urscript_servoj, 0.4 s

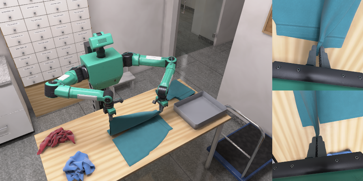R joints 117 38 -112 104 -71 80 -30, 571 -176 220, 1 0 -100, 100 0 1, 2. L joints 92 49 -97 101 -90 85 -38, 596 269 106, -1 1 -100, -100 -1 1, 8. Torso joints 585. Base. Camera 1643 -586 1369, -68 40 -62, 51 86 -1
servoj([2.0391, 0.6711, -1.9588, 1.8167, -1.2477, 1.3991, -0.5263]) # right
rq_move(250) # right
servoj([1.6052, 0.8639, -1.6888, 1.7552, -1.5656, 1.4837, -0.6709]) # left
rq_move(236) # left
set_torso([0.585])
set_base([0.000, 0.000, 0.0000])

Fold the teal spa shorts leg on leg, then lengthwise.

servoj([2.0442, 0.6754, -1.9579, 1.8271, -1.2481, 1.3997, -0.5200]) # right
rq_move(255) # right
servoj([1.6081, 0.8693, -1.6882, 1.7662, -1.5669, 1.4851, -0.6653]) # left
rq_move(243) # left
set_base([0.052, 0.000, 0.0000])
